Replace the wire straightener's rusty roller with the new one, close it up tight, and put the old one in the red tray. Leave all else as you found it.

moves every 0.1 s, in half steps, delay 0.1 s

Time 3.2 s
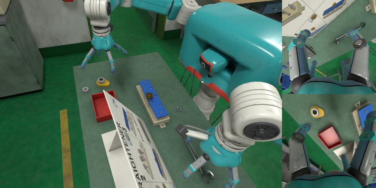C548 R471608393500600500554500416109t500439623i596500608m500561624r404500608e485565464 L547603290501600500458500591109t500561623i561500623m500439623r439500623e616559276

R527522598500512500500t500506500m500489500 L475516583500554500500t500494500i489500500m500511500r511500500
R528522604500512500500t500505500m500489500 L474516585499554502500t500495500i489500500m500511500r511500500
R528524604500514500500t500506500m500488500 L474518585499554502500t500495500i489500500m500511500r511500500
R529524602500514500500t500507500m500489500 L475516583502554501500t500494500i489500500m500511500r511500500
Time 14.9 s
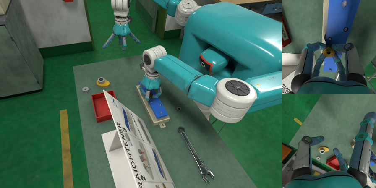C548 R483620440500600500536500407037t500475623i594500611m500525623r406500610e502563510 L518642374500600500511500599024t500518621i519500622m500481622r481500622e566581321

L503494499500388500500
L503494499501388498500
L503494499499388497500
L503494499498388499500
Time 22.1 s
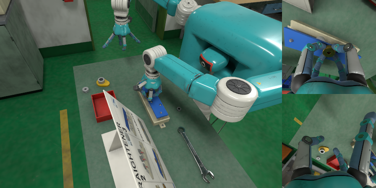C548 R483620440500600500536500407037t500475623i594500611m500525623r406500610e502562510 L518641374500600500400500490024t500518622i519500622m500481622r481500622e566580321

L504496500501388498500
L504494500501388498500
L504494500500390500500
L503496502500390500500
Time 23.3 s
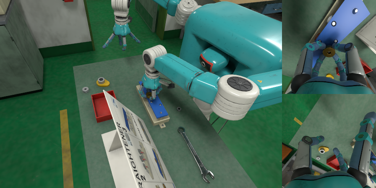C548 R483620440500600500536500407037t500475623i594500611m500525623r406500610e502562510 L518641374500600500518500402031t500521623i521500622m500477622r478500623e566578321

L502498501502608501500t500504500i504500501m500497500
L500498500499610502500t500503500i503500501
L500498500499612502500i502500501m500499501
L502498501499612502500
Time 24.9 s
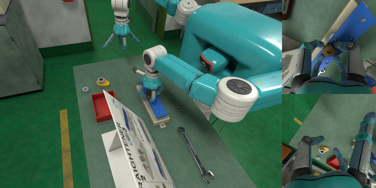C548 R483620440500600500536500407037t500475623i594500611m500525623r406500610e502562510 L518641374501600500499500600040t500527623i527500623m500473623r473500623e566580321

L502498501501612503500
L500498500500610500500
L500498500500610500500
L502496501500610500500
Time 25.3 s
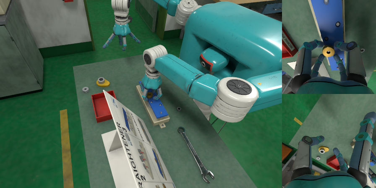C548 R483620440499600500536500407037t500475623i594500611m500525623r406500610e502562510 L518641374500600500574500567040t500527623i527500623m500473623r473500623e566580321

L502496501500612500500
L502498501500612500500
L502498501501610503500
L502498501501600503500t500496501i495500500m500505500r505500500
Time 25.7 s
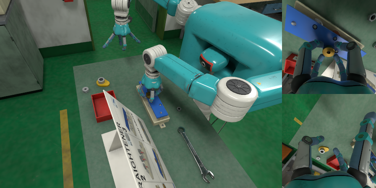C548 R483620440500600500536500407037t500475623i594500611m500525623r406500610e502562510 L518641374500600500600500490040t500527623i527500623m500473623r473500623e566580320

L500496500500560500500
Lt500496500m500506500
Lt500495500i495500500m500505500r505500500
Lt500496499i496500499m500505498r504500499
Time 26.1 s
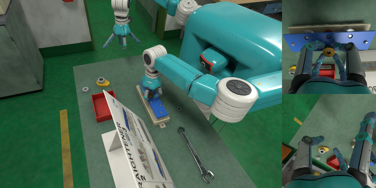C548 R483620440500600500536500407037t500475623i594500611m500525623r406500610e502562510 L518641374500600500589500455031t500523623i522500623m500478624r477500623e566580321

Lt500488495i484500493m500517492r516500493
Lt500482490i474500485m500527484r526500485
L502498501500490500500i475500485
L502496501500450500500i477500486r523500486
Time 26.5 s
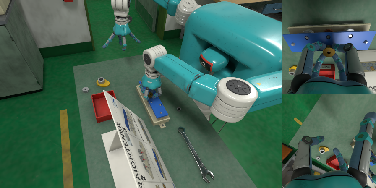C548 R483620440500600500536500407037t500475623i594500611m500525623r406500610e502562510 L518641374500600500591500458025t500519622i519500622m500480622r481500622e566580321

L503496499500410500500i477500487m500524486r523500487
L503496499500392500500i476500486m500525485r524500486e498506499
Re501498498 L502496501498388499500t500483490i475500485m500526484
L503496499498388499500
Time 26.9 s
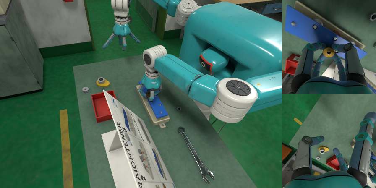C548 R483620440500600500536500407037t500475623i594500611m500525623r406500610e502562510 L518641374500600500595500531025t500519622i519500622m500480622r481500622e566581321

L503496499500390500500m500527484r525500485
L503496499500388500500
L503496499500388500500i474500484m500527483r526500484
L503496499500390500500
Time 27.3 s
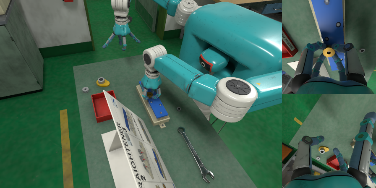C548 R483620440500600500536500407037t500475623i594500611m500525623r406500610e502562510 L518641374500600500541500591025t500519622i519500622m500481622r481500622e566580321

L503496499501390498500
L503496499501390498500t500482490m500527483
L503496499500390500500
L503496499498388499500t500481489i473500483m500528483r527500483
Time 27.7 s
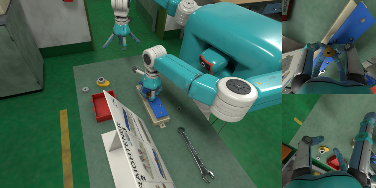C548 R483620440500600500536500407037t500475623i594500611m500525623r406500610e502562510 L518641374500600500460500592024t500519622i519500622m500481622r481500622e566580321

L504496500498388499500
L504496500500388500500
L504496500500390500500
L504496500501388498500e502502497
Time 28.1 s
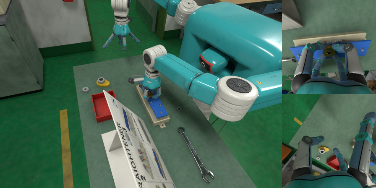C548 R483620440500600500536500407037t500475623i594500611m500525623r406500610e502562510 L518641374500600500405500531024t500519622i519500622m500481622r481500622e566579321

L504496500501390498500
L504496500500390500500
L504496500498390499500
L504496500501388498500
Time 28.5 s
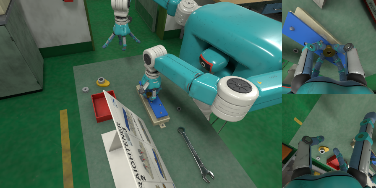C548 R483620440500600500536500407037t500475623i594500611m500525623r406500610e502562510 L518641374500600500413500451024t500519622i519500622m500481622r481500622e566579321

L504496500501388498500
L504496500500388500500
L503496502498390499500
L503496502499390497500
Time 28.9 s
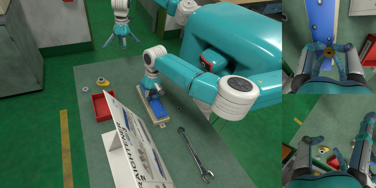C548 R483620440500600500536500407037t500475623i594500611m500525623r406500610e502562510 L518641374500600500479500402024t500518622i519500622m500481622r481500622e566578321

L503496502501400498500t500486493i480500489m500521489r520500489e501504498
L502496501500436500500t500496499i494500498m500507498r506500498
L502496501500476500500t500501500i501500500m500499500r499500500
L502496501500498500500t500502500i502500500m500498500r498500500
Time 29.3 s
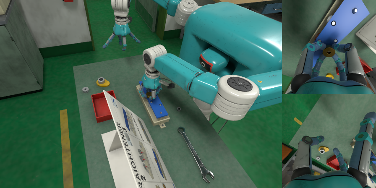C548 R483620440500600500536500407037t500475623i594500611m500525623r406500610e502562510 L518641374500600500527500404027t500520623i520500622m500479623r479500622e566578321

L503496499500514500500t500503499i503500499m500497499r497500499
L502498501500552500500t500503500i503500500m500497500r497500500
L502498501500588500500t500503500m500497500
L502498501502606501500i502500500r498500500
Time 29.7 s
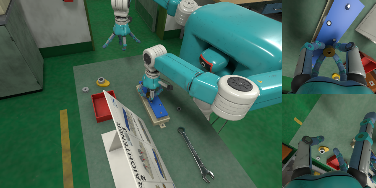C548 R483620440499600500536500407037t500475623i594500611m500525623r406500610e502562510 L518641374500600500501500400033t500523622i523500622m500476623r477500622e566578321

L502496501502608501500t500502500i503500500m500498500r498500500
L502496501499608502500t500502501i503500501m500498500r498500501
L502498501499610502500t500502501r498500501
L500498500499610502500t500502501i502500501
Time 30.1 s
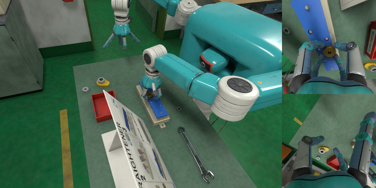C548 R483620440499600500536500407037t500475623i594500611m500525623r406500610e502562510 L518641374500600500421500438038t500526623i526500623m500474623r474500623e566579321

L500498500500608500500r499500500
L502496501500608500500
L502496501502608501500
L502498501502610501500m500499500
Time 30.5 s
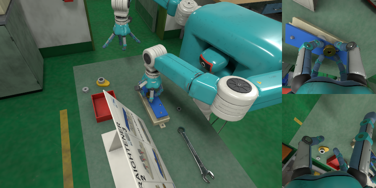C548 R483620440499600500536500407037t500475623i594500611m500525623r406500610e502562510 L518641374500600500401500515040t500527623i527500623m500473623r473500623e566579321

L502498501500608500500
L502498501499608502500
L500496500501608503500
L500496500502608501500
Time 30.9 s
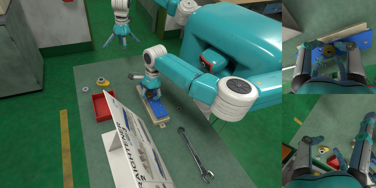C548 R483620440499600500536500407037t500475623i594500611m500525623r406500610e502562510 L518641374500600500444500583041t500527623i527500623m500473623r473500623e566580321

L502498501500608500500
L502498501500606500500
L502498501500608500500
L502498501500608500500
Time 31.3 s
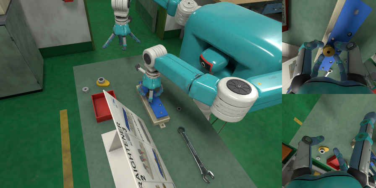C548 R483620440499600500536500407037t500475623i594500611m500525623r406500610e502562510 L518641374500600500522500597041t500527623i527500623m500473623r473500623e566580321

L502498501499608502500
L502496501501608503500
L500496500500608500500
L500498500500608500500
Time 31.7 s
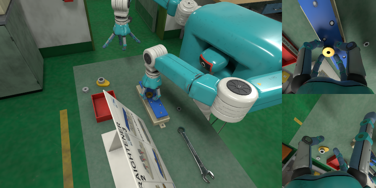C548 R483620440499600500536500407037t500475623i594500611m500525623r406500610e502562510 L518641374500600500586500550041t500527623i527500623m500473623r473500623e566580321

L502498501500608500500
L503498499500608500500
L502496501500598500500t500495500i495500500m500504500r505500500
L500496500500558500500
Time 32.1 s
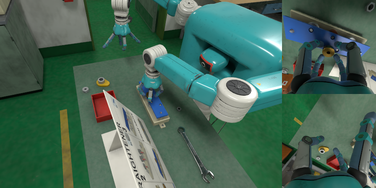C548 R483620440499600500536500407037t500475623i594500611m500525623r406500610e502562510 L518641374501600500597499475039t500526623i526500623m500473623r474500623e566581321

Lt500494500m500504500
L502498501t500495500i495500500m500504500r505500500
Lt500497500m500504500r504500500
Lm500504500
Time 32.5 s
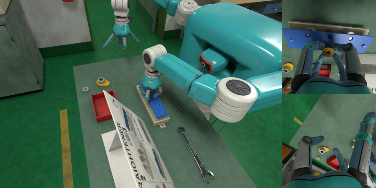C548 R483620440499600500536500407037t500475623i594500611m500525623r406500610e502562510 L518641374501600500594499467029t500520624i521500623m500477623r479500623e566581321

Lt500494497i492500497m500508497r508500497
L502498501500490500500t500486493i482500491m500518491r518500491
L502498501500450500500t500484492i478500488m500521489r522500488
L502498501500410500500t500487493i481500490m500519490r518500490
L500496500500396500500t500488494i482500491m500518491r517500491
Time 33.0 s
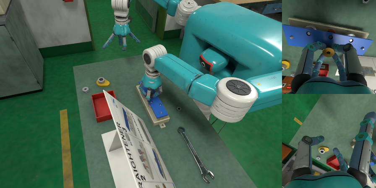C548 R483620440499600500536500407037t500475623i594500611m500525623r406500610e502562510 L518641374501600500600499492025t500518623i519500623m500479622r481500622e566580321

L500496500500394500500i483500492m500517492r516500492
L500496500500392500500i482500491
L500496500498390499500
L501496498498390499500e500504500
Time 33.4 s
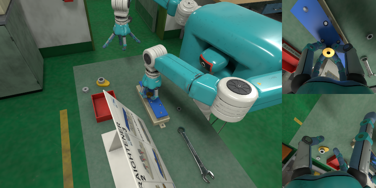C548 R483620440499600500536500407037t500475623i594500611m500525623r406500610e502562510 L518641374500600500575500566025t500518623i520500623m500479622r481500622e566580321

L501496498500392500500
L501496498500392500500
L502496497498392499500
L502496497498390499500
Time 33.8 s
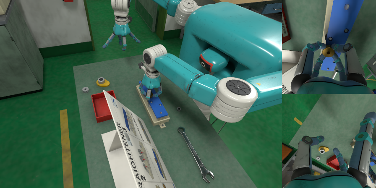C548 R483620440500600500536500407037t500475623i594500611m500525623r406500610e502562510 L518641374500600500502500600025t500518623i520500623m500479622r481500622e566580321

L504496498500392500500
L504496498500392500500
L504496498499392497500
L505496499499390497500
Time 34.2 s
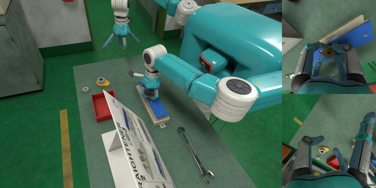C548 R482620440500600500536500407037t500475623i594500611m500525623r406500610e502562510 L517641374500600500429500570025t500518623i520500623m500479622r481500622e566580321

L505496499498392499500
L505496499500392500500
L504496500500390500500
L504496500501392498500m500517492r518500491
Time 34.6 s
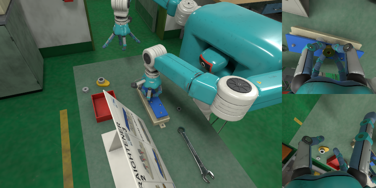C548 R482620440500600500536500407037t500475623i594500611m500525623r406500610e502562510 L517641374499600500400499496025t500518623i519500623m500479622r481500622e566579321

L506496501499392497500
L506496501499392497500
L503496502500392500500
L503496502500392500500e501504498
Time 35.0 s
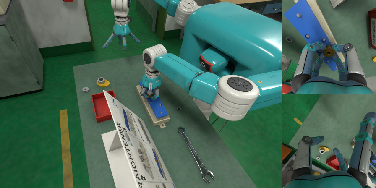C548 R483620440500600500536500407037t500475623i594500611m500525623r406500610e502562510 L518640374500600500435500424025t500518623i519500623m500479622r481500622e566578321

L503496502501392498500
L503498502501392498500
L503496502500402500500
L503492502500442500500
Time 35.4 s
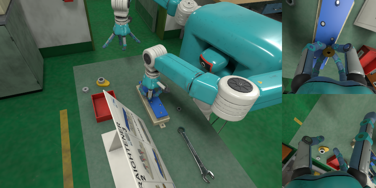C548 R483620440500600500536500407037t500475623i594500611m500525623r406500610e502562510 L518640374500600500510500400026t500518623i519500623m500479622r481500622e566578320

L502488501500480500500
hold
hold
hold
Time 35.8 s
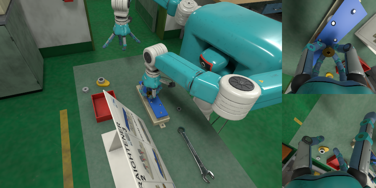C548 R483620440500600500536500407037t500475623i594500611m500525623r406500610e502562510 L518639374500600500526500403026t500518623i519500623m500479622r481500622e566577320

L502476501
L506456494
L519464463
L535484428
